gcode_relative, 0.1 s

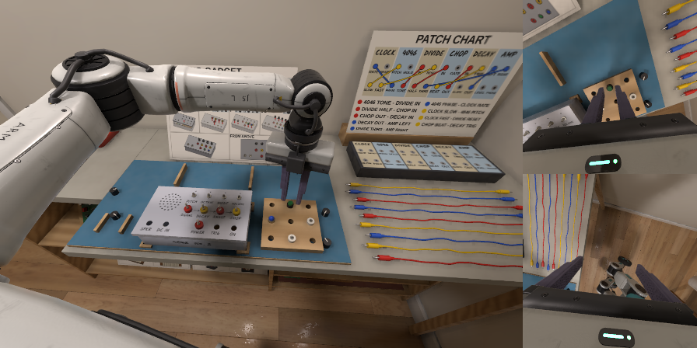R 300 -386 254, 0 0 -100, -94 -33 0, 128. L 475 47 65, 0 0 -100, -2 -100 0, 26. Base. Camera 148 25 458, 68 21 -70, 30 -95 0

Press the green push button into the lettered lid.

T2 G91 G1 X0.5 Y-0.1 Z-0.5
